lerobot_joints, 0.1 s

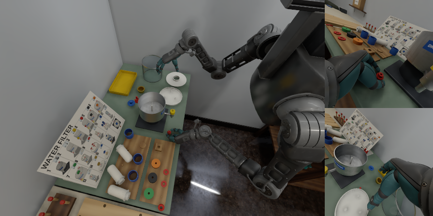R joints 21 13 -11 123 22 -102 3, 508 -172 1033, 0 0 -100, 94 35 0, 96, tips 15 -12 123, 21 106 124, 4 106 125, -13 107 122. L joints -16 19 -40 104 -64 -52 154, 432 106 775, 73 -44 -52, -52 -85 -1, 19, tips 15 -23 124, 15 -70 125, 6 -44 74, -11 -40 65. Torso joints 392. Base. Camera 434 517 1638, 8 -56 -82, -98 -19 3
{"right_j1.pos": 21.2, "right_j2.pos": 13.3, "right_j3.pos": -10.7, "right_j4.pos": 122.8, "right_j5.pos": 22.5, "right_j6.pos": -102.4, "right_j7.pos": 3.5, "right_grip.pos": 100, "right_thumb_x.pos": 15.1, "right_thumb_y.pos": -12.2, "right_thumb_z.pos": 123.0, "right_index_x.pos": 21.1, "right_index_y.pos": 105.7, "right_index_z.pos": 124.2, "right_middle_x.pos": 4.0, "right_middle_y.pos": 106.3, "right_middle_z.pos": 125.3, "right_ring_x.pos": -12.5, "right_ring_y.pos": 106.7, "right_ring_z.pos": 121.6, "left_j1.pos": -16.1, "left_j2.pos": 18.7, "left_j3.pos": -39.6, "left_j4.pos": 103.6, "left_j5.pos": -64.2, "left_j6.pos": -51.7, "left_j7.pos": 154.0, "left_grip.pos": 19, "left_thumb_x.pos": 14.6, "left_thumb_y.pos": -23.2, "left_thumb_z.pos": 124.0, "left_index_x.pos": 15.1, "left_index_y.pos": -70.1, "left_index_z.pos": 125.2, "left_middle_x.pos": 6.2, "left_middle_y.pos": -43.5, "left_middle_z.pos": 73.9, "left_ring_x.pos": -10.6, "left_ring_y.pos": -40.1, "left_ring_z.pos": 65.5, "t1.pos": 391.8, "forward.pos": 0.0, "left.pos": 0.0, "turn_left.pos": 0.0}

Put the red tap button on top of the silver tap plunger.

{"right_j1.pos": 21.2, "right_j2.pos": 13.4, "right_j3.pos": -10.7, "right_j4.pos": 122.9, "right_j5.pos": 22.5, "right_j6.pos": -102.5, "right_j7.pos": 3.5, "right_grip.pos": 100, "right_thumb_x.pos": 14.9, "right_thumb_y.pos": -12.0, "right_thumb_z.pos": 123.1, "right_index_x.pos": 21.1, "right_index_y.pos": 105.6, "right_index_z.pos": 124.3, "right_middle_x.pos": 3.9, "right_middle_y.pos": 106.3, "right_middle_z.pos": 125.3, "right_ring_x.pos": -12.6, "right_ring_y.pos": 106.7, "right_ring_z.pos": 121.6, "left_j1.pos": -16.1, "left_j2.pos": 18.7, "left_j3.pos": -39.7, "left_j4.pos": 103.1, "left_j5.pos": -64.4, "left_j6.pos": -51.3, "left_j7.pos": 154.9, "left_grip.pos": 14, "left_thumb_x.pos": 15.1, "left_thumb_y.pos": -28.0, "left_thumb_z.pos": 123.5, "left_index_x.pos": 15.6, "left_index_y.pos": -66.3, "left_index_z.pos": 124.7, "left_middle_x.pos": 6.0, "left_middle_y.pos": -43.6, "left_middle_z.pos": 73.8, "left_ring_x.pos": -10.3, "left_ring_y.pos": -40.4, "left_ring_z.pos": 65.9, "t1.pos": 391.4, "forward.pos": 0.0, "left.pos": 0.0, "turn_left.pos": 0.0}
